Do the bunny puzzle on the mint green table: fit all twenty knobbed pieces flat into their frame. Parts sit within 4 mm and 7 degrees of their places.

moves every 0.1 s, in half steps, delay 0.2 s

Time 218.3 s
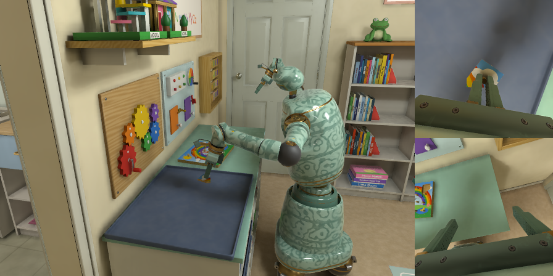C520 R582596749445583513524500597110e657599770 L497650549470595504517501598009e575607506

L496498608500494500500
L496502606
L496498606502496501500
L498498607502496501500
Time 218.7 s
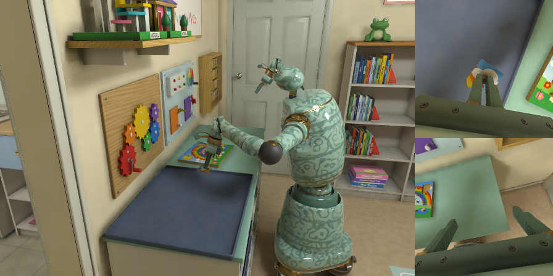C520 R582596749445583513524500597110e657599770 L496650576471596503514501599009e556609517

L498498607500496500500
L496498606500496500500
L496498606501496503500
L498498607501496503500
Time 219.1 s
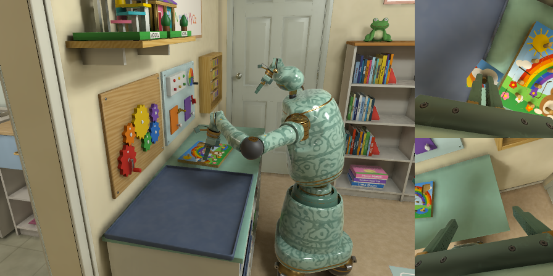C520 R582596749445583514524500597110e657599770 L495650597471596502511501599009e544610528

L496498606
L496500606502496501500
L498498607502496501500
L499498605500496500500
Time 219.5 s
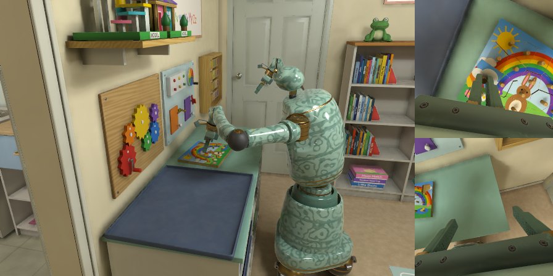C520 R582596749445583514524500597110e657599770 L495650624470596501507501600009e530607553

L498498607501496503500
L498498607501496503500
L498498607502496501500
L496500606502496501500
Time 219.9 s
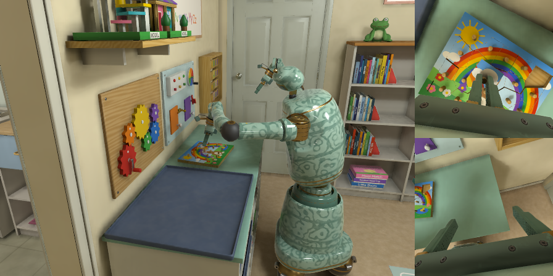C520 R582596749445583514524500597110e657599770 L495650645470595500504501600009e526606570

L496504602
L495508597501498503500
L493516580501496503500
L491524560501496503500
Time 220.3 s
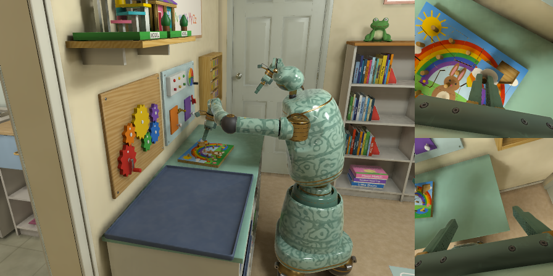C520 R582596749445583514524500597110e657599770 L494652671471596499501501600009e529605601

L492528531502498501500
L495526509
L496516499
hold
